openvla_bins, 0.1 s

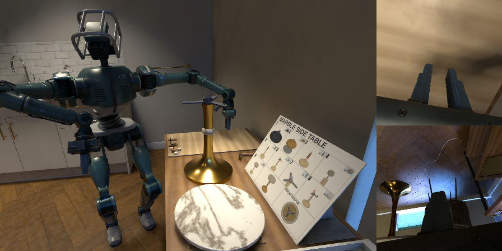R -406 178 816, 15 96 -25, 98 -10 18, 0. L 246 12 1293, 4 94 35, -9 -34 93, 22. Base. Camera 559, -4 -94 -35

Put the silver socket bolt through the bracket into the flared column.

128 128 128 128 128 128 0 118 130 123 128 128 128 51 128 128 128
